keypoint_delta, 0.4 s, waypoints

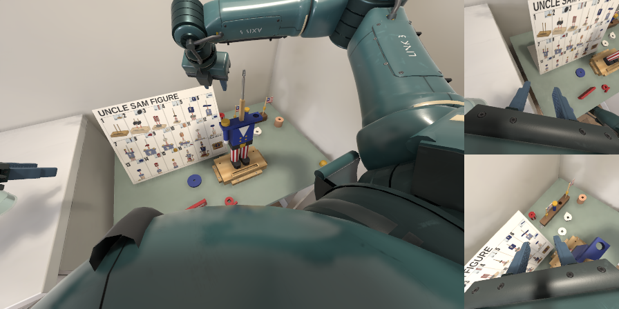R -52 247 474, 12 83 55, 98 0 -21, 48. L -431 291 186, 11 82 56, 98 0 -20, 45. Base. Head -29 52. Camera 574, 0 78 62, 100 0 0

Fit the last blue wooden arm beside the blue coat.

R564554644549501503532501462 L500500500 B500500500
